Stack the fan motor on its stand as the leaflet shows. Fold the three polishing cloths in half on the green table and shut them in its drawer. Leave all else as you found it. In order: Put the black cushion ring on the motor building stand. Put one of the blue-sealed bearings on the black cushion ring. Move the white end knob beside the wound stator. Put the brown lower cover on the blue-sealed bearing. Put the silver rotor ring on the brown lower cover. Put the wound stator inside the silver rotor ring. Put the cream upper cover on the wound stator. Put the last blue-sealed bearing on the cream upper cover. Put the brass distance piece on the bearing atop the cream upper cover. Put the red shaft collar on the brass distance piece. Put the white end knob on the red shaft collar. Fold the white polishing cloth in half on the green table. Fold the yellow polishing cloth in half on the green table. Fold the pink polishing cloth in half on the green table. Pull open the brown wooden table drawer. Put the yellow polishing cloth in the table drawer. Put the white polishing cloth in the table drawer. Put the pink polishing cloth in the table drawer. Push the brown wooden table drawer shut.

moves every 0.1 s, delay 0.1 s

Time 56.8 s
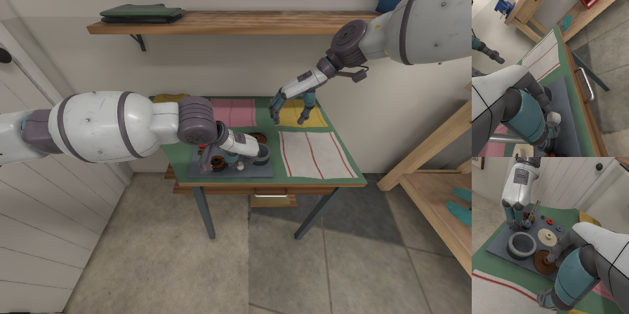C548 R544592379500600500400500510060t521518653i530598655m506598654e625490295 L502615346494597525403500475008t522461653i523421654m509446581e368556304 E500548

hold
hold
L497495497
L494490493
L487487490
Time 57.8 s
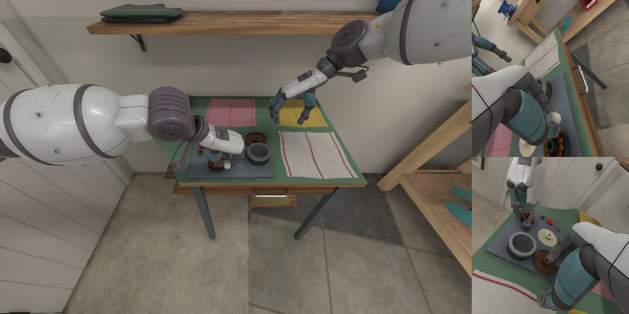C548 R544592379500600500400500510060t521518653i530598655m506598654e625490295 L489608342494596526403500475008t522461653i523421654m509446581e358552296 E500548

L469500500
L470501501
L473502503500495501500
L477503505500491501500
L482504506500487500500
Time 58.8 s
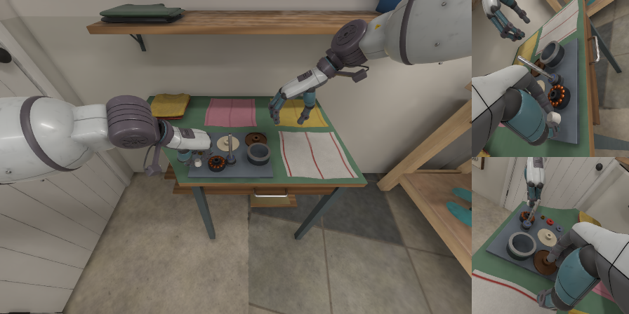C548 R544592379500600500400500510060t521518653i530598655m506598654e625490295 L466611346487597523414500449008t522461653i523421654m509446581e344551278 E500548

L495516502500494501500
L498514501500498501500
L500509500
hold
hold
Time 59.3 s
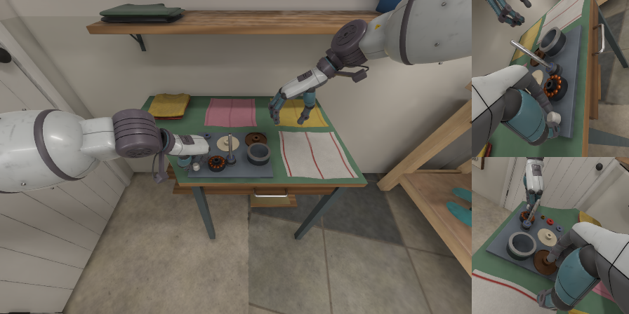C548 R544592379500600500400500510060t521518653i530598655m506598654e625490295 L463618347484596521419500441008t522461653i523421654m509446581e344555277 E500548

hold
L500502500
L499504501500500499500
L499504501
L500503500
hold
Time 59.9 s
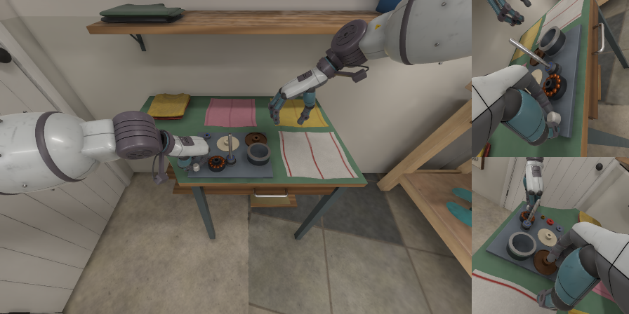C548 R544592379500600500400500510060t521518653i530598655m506598654e625490295 L463619347485597522419501441008t522461653i523421654m509446581e344556276 E500548

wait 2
Lt500498500i500503500
Lt500501500i500501500
Li500499500
hold
Lt500501500i500499500
Li500498500
Lt500503500i499496500
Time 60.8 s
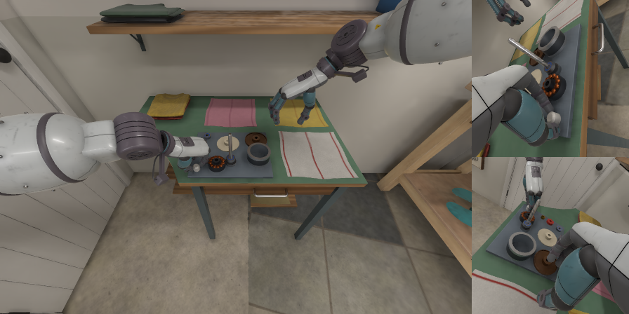C548 R544592379500600500400500510060t521518653i530598655m506598654e625490295 L463619347485596522419501441010t522463653i523420655m509446581e344556277 E500548

Lt500504500m500500502
Lt500504500m500500506
Lt500503500i500499500m500500508
Lm500500503
Lm500500503
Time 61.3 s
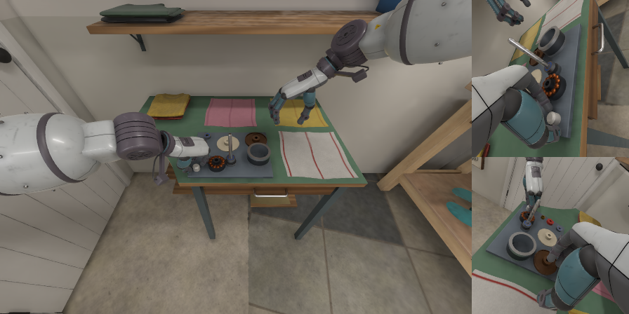C548 R544592379500600500400500510060t521518653i530598655m506598654e625490295 L463619347485596522419501441017t521468653i523415655m509446588e344556277 E500548

Lm500500503
Li500499500
Lm500500503
L500497500t500501500
L500492500
L500486500t500502500m500499501
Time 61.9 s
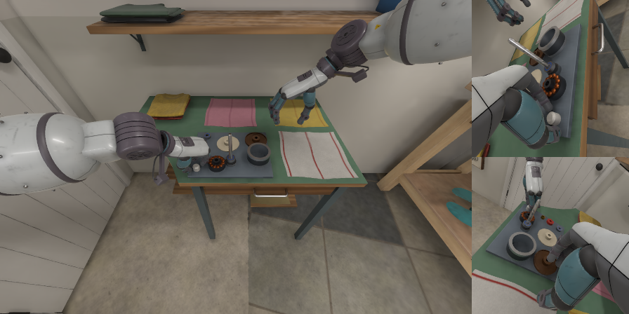C548 R544592379500600500400500510060t521518653i530598655m506598654e625490295 L463619347485597522419501441018t521469653i523414655m509446592e344556277 E500548

L500481500e499489501
L501481501499498499500t500504500i499496500
L503485502497494497500
L504489503496490495500t500503500
L504493503495488494500t500505500i499495500
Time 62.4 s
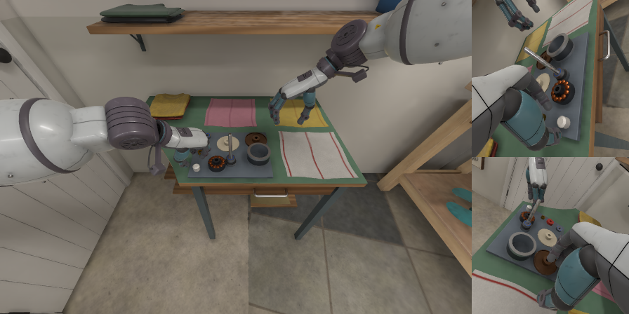C548 R544592379500600500400500510060t521518653i530598655m506598654e625490295 L463611347486597519422501438024t521472653i522411655m509445593e344552277 E500548

L504494503494488494500t501503500i500497500
L505494503494488494500t501506501i500495500
L504495503494488495500t500502501i500498500
L504495503494488495500t500505500i500496500
L504495503495489495500t500502500i500498500
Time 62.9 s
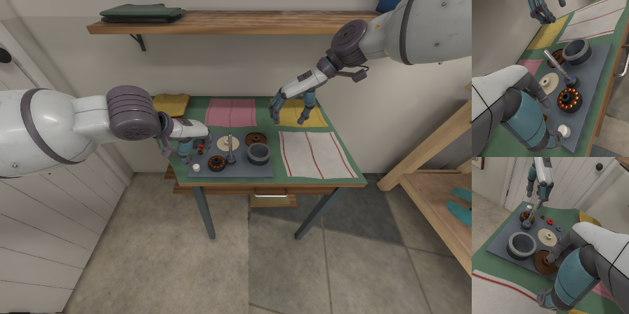C548 R544592379500600500400500510060t521518653i530598655m506598654e625490295 L466607348494600507438501422033t521479654i522406655m509445593e346553280 E500548

L503496503497491496500t500505500i500495500e502498504
L502497502498494497500t500507500i500493500
hold
hold
hold
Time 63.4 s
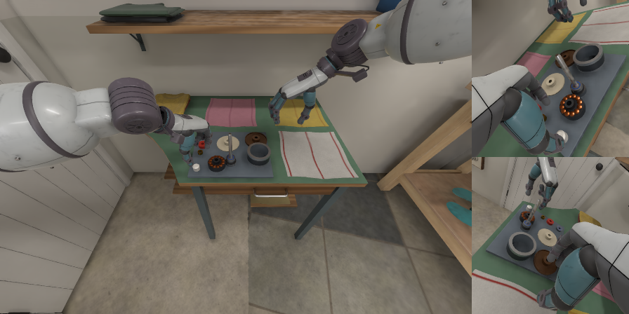C548 R544591378500600500400500510060t521518653i530598655m506598654e625490294 L468605349500600500449500414044t521486653i522398655m509445593e347552282 E500548

hold
Lt500501500i500498500m500500501
Lt500507501i502492501m499499514
Lt500516501i506485501m498484540
Lt500521499i509480499m499447555
Lt500518497i508482498m501431542
Li506489498m502446518
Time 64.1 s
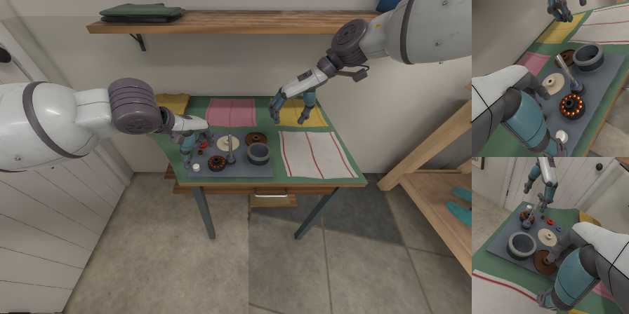C548 R544591378500600500400500510060t521518653i530598655m506598654e625490294 L468605349500600500449500414079t521503654i528381655m507427637e347552282 E500548

Lm502472502
hold
hold
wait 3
Rt500495501i501506502m500503501
Rt500485502i502514502m501512502
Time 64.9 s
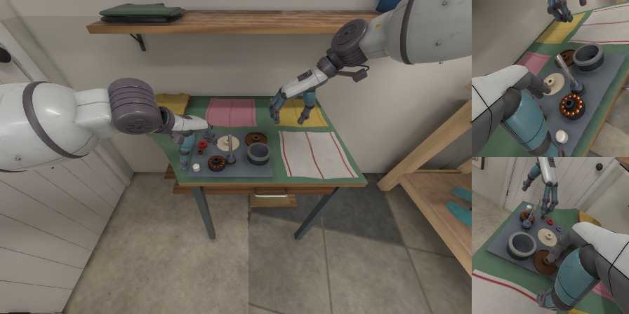C548 R544591378500600500400500510060t521518653i530598655m506598654e625490294 L468605349500600500449500414119t521513651i534370654m509370655e347552282 E500548

Rt500475500i503524500m502523501
Rt500476497i503522497m503526499
Rt500484497i502515497m502519498
hold
hold
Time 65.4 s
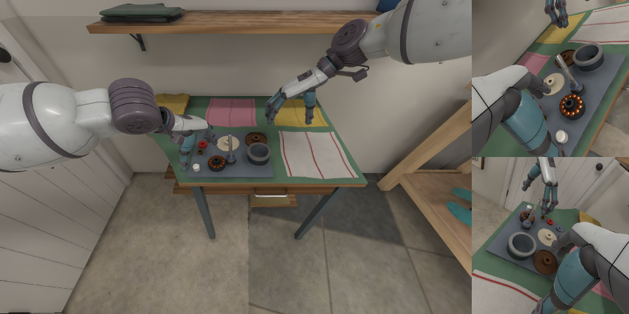C548 R544591378500600500400500510118t521489652i533627654m509627655e625490294 L468605349500600500449500414119t521513651i534370654m509370655e347552282 E500548

hold
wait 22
Rt500503501i500498501m500497500 Lt500497502i500502501m500504500
R497502501 L502501500500499500500t500499501m500502500
R492503502500501500500t500506501i500496501m500498500 L504501500500498500500t500496501i500504501
R487505503t500504501i500495500m500496500e496505507 L506501501499496499500i500503500m500503500
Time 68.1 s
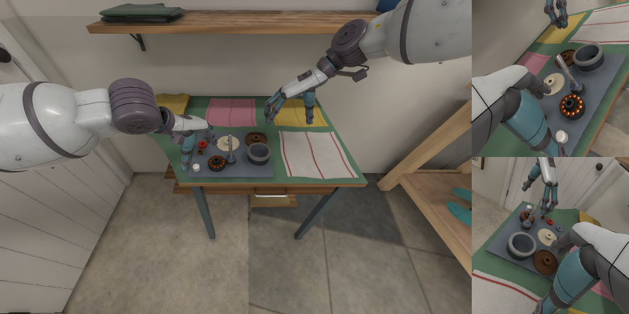C548 R544592379500600500400500510119t521488652i534628654m509628654e624490295 L468605349500600500449500414119t521512652i533372654m509372655e347552282 E500548

R484507504500502500500t500505500i500494500m500493500e498512509 L507500502499495498500t500495501m500502500
R482508505t500505500i500493500m500490500e495510510 L508501503500495498500t500498501i500495499m500501500
R482508505500502501500t500506500m500494500e494509510 L508501502500495499500t500496500i501497498m500503500
R482507504500502500500t500507500i500494500m500494500e496511509 L508500502500495499500m500505500
R483507504500502500500t500509500i500492500m500493500e497513509 L508500502499495499500t500497499i500503499m500506500
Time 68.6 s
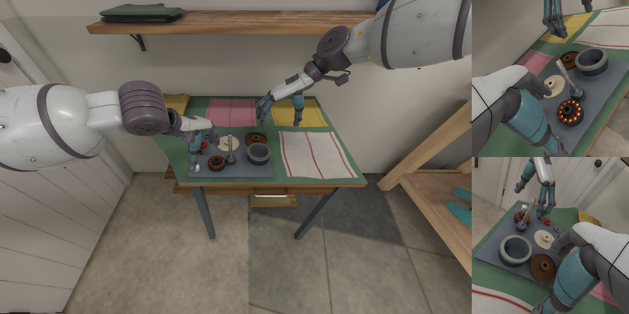C548 R535595381500600500401500512101t521497653i533618655m509618654e621494300 L472606350502600499457500410111t521507654i533376655m509374654e350554286 E500548

R482507504t500510500i500490500m500491500e494509509 L509501502499495498500t500497500i500504500m500505500
R482507505501502501500t500510500i500490500m500490500e494509509 L508501502500495498500t500495500i500506500m500505500
R482508504t500511500i500490500m500490500e496513509 L507501501500495499500t500495500i500505500m500505500
R482507504500502500500t500510500i500489500m500490500e496514509 L508501501499495499500t500496500i500505500m500505500
R484509503500502500500t500510500i500489500m500489500e494511509 L509501502499495498500t500495500i500505500m500505500
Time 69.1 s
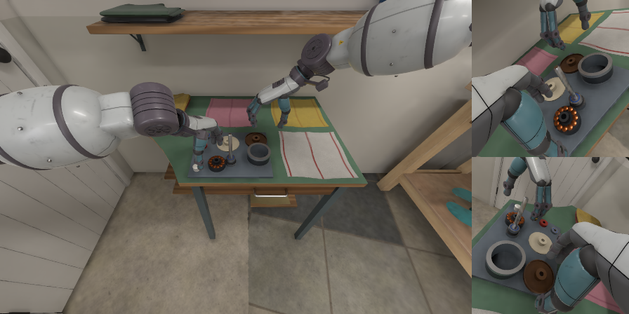C548 R527599383500600500401500516075t521510653i533605655m509606654e619500305 L476606351505600499465500406098t521501653i534383655m509383654e353556290 E500548

R487510503t500509500i500490500m500489500e495509507 L508502502500494498500t500495500i500505500m500505500
R489511502t500508500i500495500m500496500e496509506 L506503502500495499500i500505500m500505500
R492514502500501500500t500502500i500497500m500496500e495510507 L505505501500497499500t500496500i500505500m500505500
R496518501t500503500e497511506 L503508501500498500500t500499500i500501500m500501500
R499518500t501508499i500494499m500495499e502516504 L502510500t500495500i500502500m500502500
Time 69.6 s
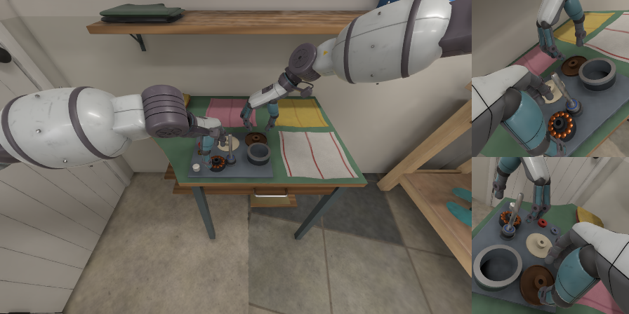C548 R519605385500600499402500518047t521525653i533591655m509592654e615505309 L480607352508600498474500403082t521494653i534391655m509391654e357558293 E500548

R500516500t500501500i500499500m500499500e504515502 L501509500t500499500
R500511500t500499500e504513501 L500507500i500501500m500501500
R500505500 L500504500t500496500i500503500m500503500
Lt500499500i500501500m500501500
hold
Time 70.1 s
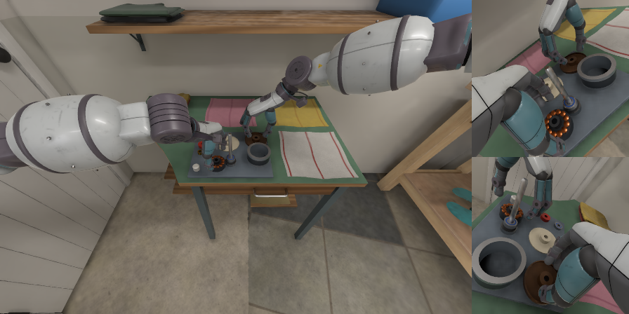C548 R519612384500600499402500519042t522526653i533589655m509590654e616512310 L480611352508600498475500403077t521491653i533393655m509393654e357560293 E500548

R500500500
R500501500
R500502500 L500503500
R500504501 L500505500
R500507501 L500508499
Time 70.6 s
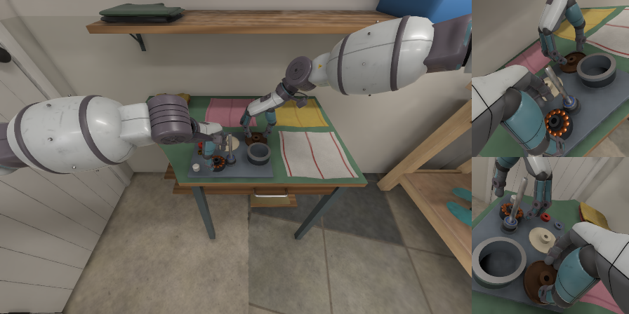C548 R519612385500600499402500518043t521526653i533589655m509590654e616512310 L480612352508600498475500403075t521490653i533394655m509394654e357560294 E500548

R500509501501500500500 L500511499
R500510501 L500512499500500499500
R500509501 L500511500
R500508500 L499509500
R500505500 L500507500
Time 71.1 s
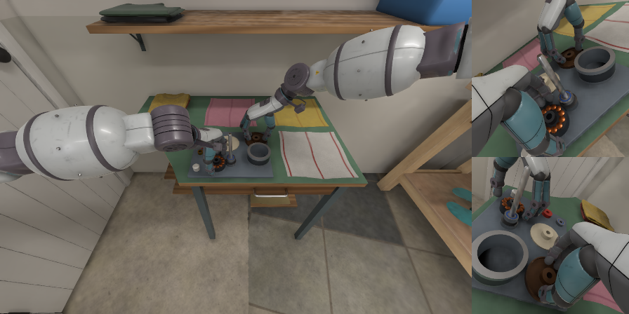C548 R519617385500600500402500518043t521526653i533589655m509590654e616514311 L480618351509600498475500403075t521490653i533394655m509394654e357563292 E500548

R500503500
L500501499
hold
hold
Rt500502500i500498500m500499500 Lt500499500i500502500m500502500
Rt500505500i500494500m500496500 Lt500496500i500505500m500505500
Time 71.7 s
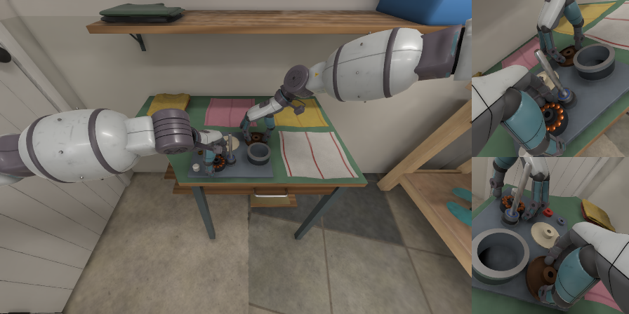C548 R519618385500600500402500518043t521526653i533589655m509590654e616515312 L480619351509600498475500403075t521490653i533394655m509394654e357564292 E500548

hold
Rt500505500i500494500m500496500 Lt500496500i500505500m500505500
Rt500504500i500494500m500496500 Lt500496500i500505500m500505500
Rt500504500i500494500m500496500 Lt500496500i500505500m500505500
Rt500504500i500493499m500496500 Lt500496500i500505500m500505500
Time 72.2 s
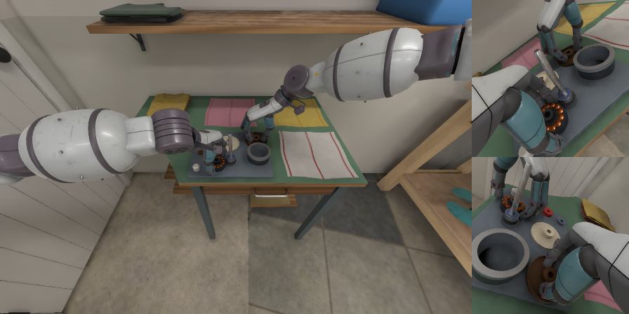C548 R519618385500600500402500519029t522533653i533581655m509583654e616515312 L480619351509600498475500403062t521484653i533401655m509401655e357564292 E500548

Rt500504500i500499499m500496500 Lt500496500i500499500m500499500
Rt500499500m500496500 Lt500501500i500501500m500501500
Rt500501499i500497499m501500500 Lt500497500i500502500m500502500
Rt500505499i500495499m500499499 Lt501493499i500505499m500505499
Rt501510498i499494499m500498499 Lt501489499i500506500m500506499
Rt501512498i499494499m500496499
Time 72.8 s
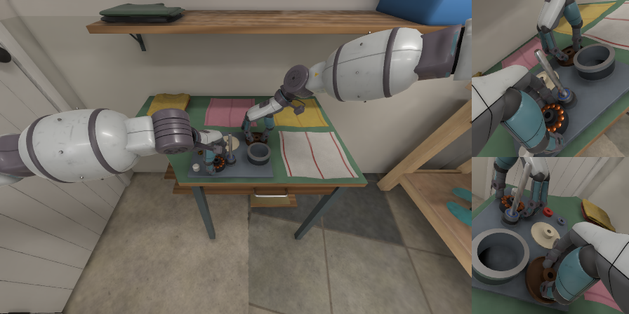C548 R519618385500600500402500518025t522534653i534578654m509580654e616515312 L480619351509600498475500403058t521482653i534404655m509404655e357564292 E500548

Lt500489499i499506500m500506499
Ri499493498m500496498 Li499506499
hold
hold
R500497500 L500496501
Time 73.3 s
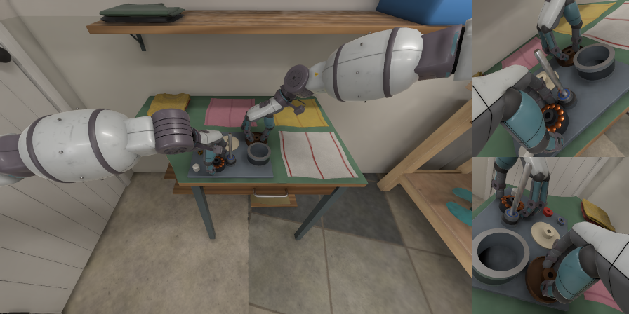C548 R519618385500600500402500519023t521536653i534578655m509580654e616515312 L480619351509600498475500403056t521482653i534405655m509405655e357564292 E500548

R500493500 L499492500e499492501
R500490501 L498489500
R500488500 L498488500500500500500
R500488499 L498487500
R500489499 L499487500
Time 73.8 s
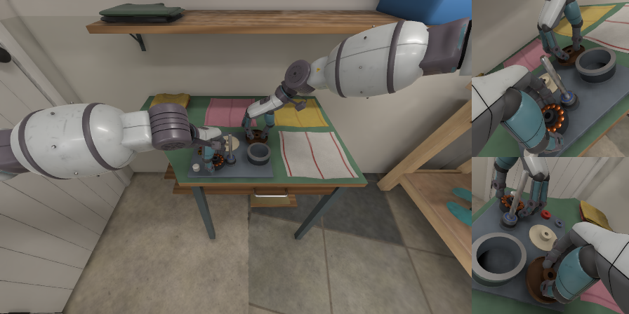C548 R519614385500600500402500518023t521536653i534578655m509580654e616513311 L480615351509600498475500403057t521482653i534405655m509405655e357562292 E500548

R500490500 L499488500
R500491500e503500498 L499490500
R500494500e503503499 L499493500
Re501502500
hold
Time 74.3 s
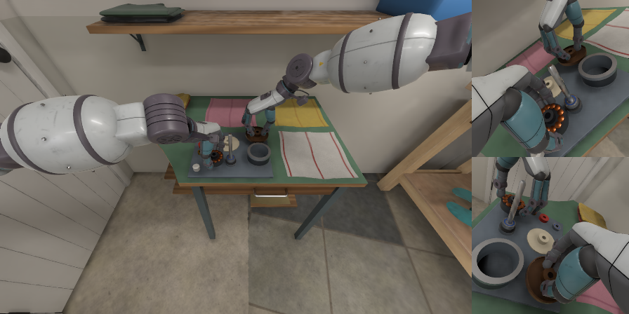C548 R519610385500600500402500518023t521536653i534578655m509580654e617512310 L479611351509600498475500403057t521482653i534405655m509405655e356560292 E500548

hold
R499493498 L496496500500502500500
R498486495t503510497 L491493500500505500500
R497478493 L484490500500508500500
R496474490 L480489500500510500500
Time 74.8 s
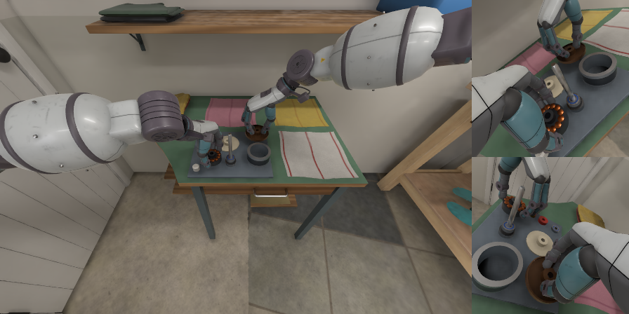C548 R518606384500600500402500519023t522536653i534578655m509580654e617509309 L477610351508600497470500405057t521482653i534405655m509405655e354559290 E500548

R496472490 L479489500500511500500
R496472490 L479489501500511500500e482488479
R496472490 L479489501500511500500e484486480
R496472490 L479489501499511499500e486488481
R496472490 L480489500499511499500e486491481
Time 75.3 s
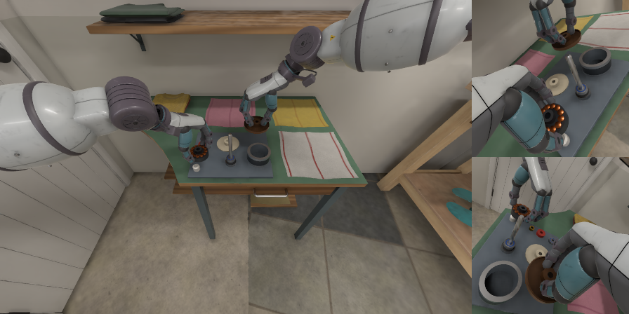C548 R516592379500600501402500519023t522536653i534578655m509580654e618500305 L466605352507600496451500413057t521482653i534405655m509405655e346553280 E500548

R496473490 L480489501500511500500t502488499e489492484
R494475489500499500500 L482490501500511500500e492492487
R491480487500498500500 L483491501500511500500
R486486486500496500500 L484491502500511500500
R482493483499494500500 L485492501499511500500
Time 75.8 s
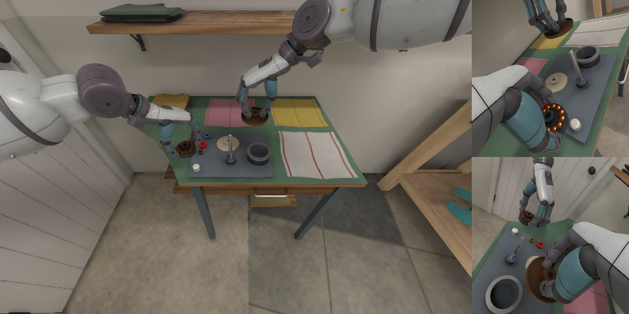C548 R513580374500600501402500517023t522536653i534578655m509580654e619492300 L456601352507600495436500423056t522482653i534405655m509405655e340549272 E500548

R480496482500493500500e494501505 L484492502499511500500
R479498482500492500500 L484492502500511500500
R478500480500492500500 L485492501500511500500
R478500480500492500500 L486492500500512500500
R479502480500494500500e493506508 L485492501500511500500
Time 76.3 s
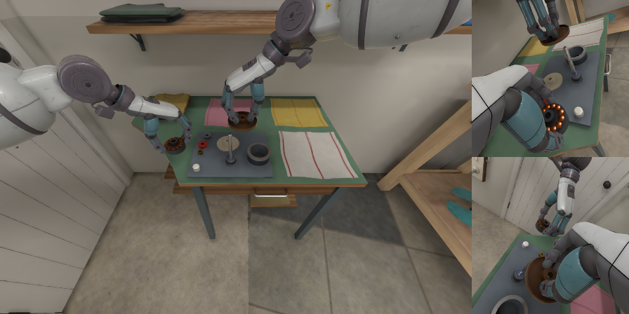C548 R501579363500600501400500503023t522536653i534578655m509580654e615491303 L447597353505600493420500440056t522482653i534405655m509405655e338548267 E500548

R480504481499496500500e496512509 L486492502500511500500
R484505485499497500500e496508507 L489494501499509500500
R489504490e495501504 L492495501499506500500
R494503494e499500501 L495496500
L498497500500501501500
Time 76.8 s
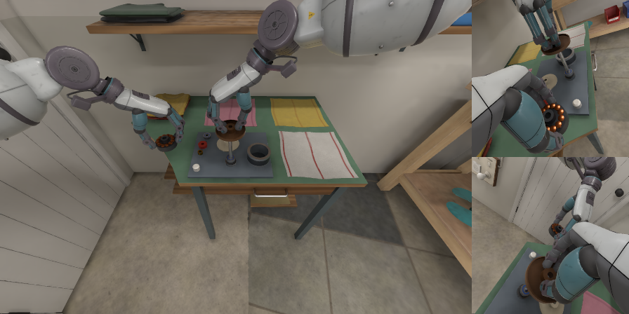C548 R493581355501600500400501497023t522536653i534578655m509580654e612493306 L441595354505600492411500454056t522482653i534405655m509405655e337547266 E500548

hold
hold
hold
L500498499t500489499
hold
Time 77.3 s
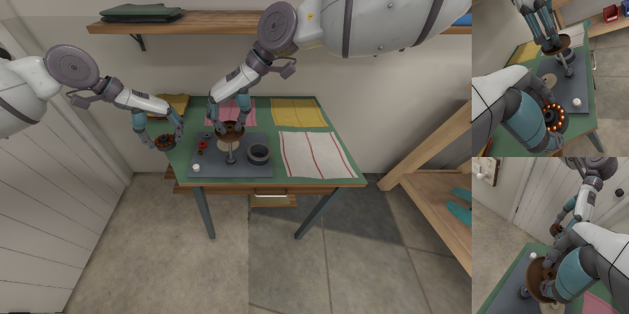C548 R493581355501600500400501497023t522536653i534578655m509580654e612493306 L441594354504600492411500454056t522482653i534405655m509405655e337547267 E500548

L500498499
Rt501510498
hold
hold
R500502500500500501500
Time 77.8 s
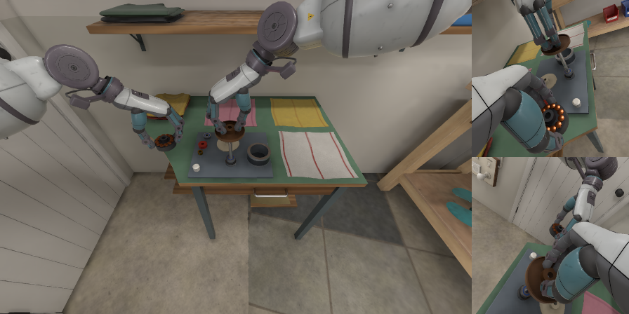C548 R493581355501600500400501497023t522535653i534578655m509580654e612493306 L441594353504600492411500454056t522482653i534405655m509405655e337547267 E500548

R500504500
R501506500
R500506500
R500506500
R500506500
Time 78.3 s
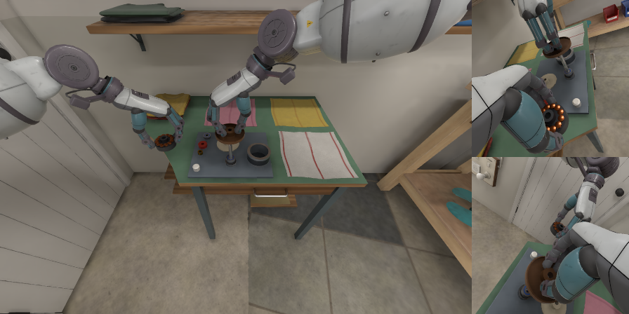C548 R493584355500600500400500497023t522535653i534578655m509580654e612495307 L441594353504600492411500454056t522482653i534405655m509405655e337547267 E500548

R500507500
R500507500
R500507500
R500506500
R500506500
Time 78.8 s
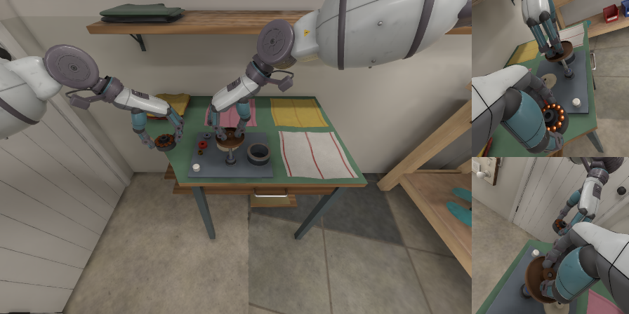C548 R493588355500600500400500497023t522535653i534578655m509579653e611496308 L441594353504600492411500454056t522482653i534405655m509405655e337547267 E500548

R500506500
R500504500
hold
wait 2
R500502500
R500506500
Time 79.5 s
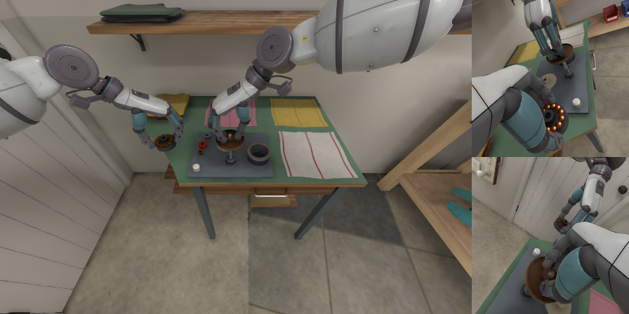C548 R493590355500600500400500497023t522535653i534578655m509579653e611497308 L441594353504600492411500454056t522482653i534405655m509405655e337547267 E500548

R500510500e501509503
R500513500
R500515500e503514504
R500514500500500501500e505518504
R500514500m500498500e504518504
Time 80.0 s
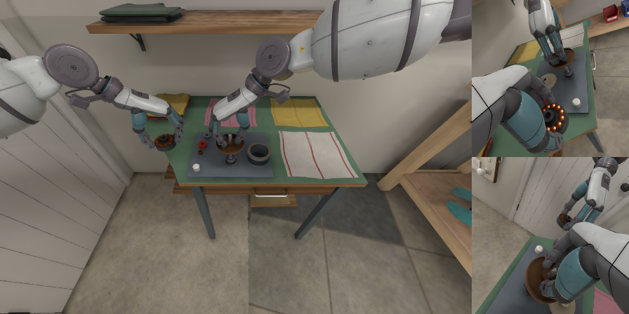C548 R493596355500600500400500497023t522535653i534578655m509579653e611501310 L441594353504600492411500454056t521482653i534405655m509405655e337547266 E500548

R500514500e500512504
R500514499e499507503
R500514500e499507503
R500514500e498509504
R500514500
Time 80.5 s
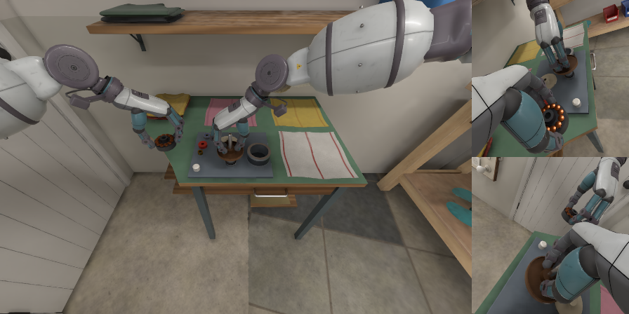C548 R493603355499600500400499497023t522535653i534578655m509580654e612508312 L441594353504600492411500454056t521482653i534405655m509405655e337547267 E500548

R500511500
R500508500
hold
hold
hold
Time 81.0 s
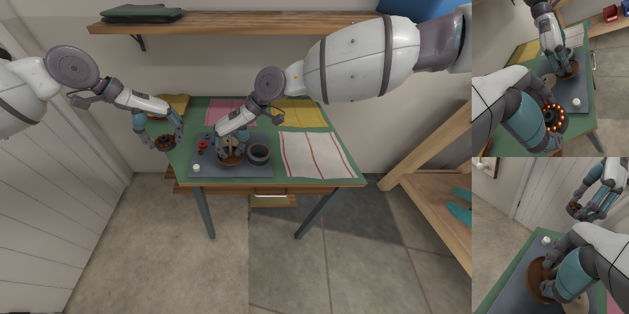C548 R493609355499600500400499497023t522535653i534578655m509580654e611510313 L441595353504600492411500454056t521482653i534405655m509405655e337547267 E500548

R500501499
R500503499
hold
R500500500
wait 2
R500500500t500505499i499497500m500498500
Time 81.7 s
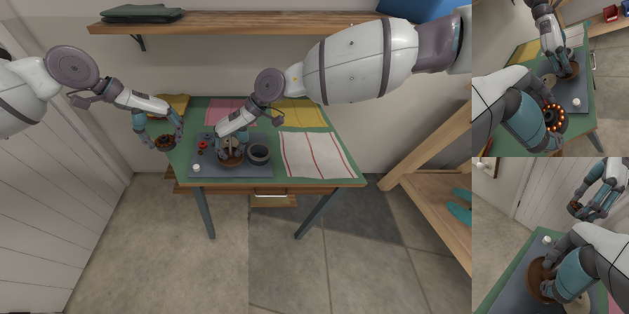C548 R493610355499600500400499497023t522535653i534578655m509580654e611511313 L441595353504600492411500454056t521482653i534405655m509405655e337547267 E500548

Rt501500500i500499500m500499500
Rt500499500i500501500m500501500
hold
Rt500499500i500501500m500502500
Ri500501500
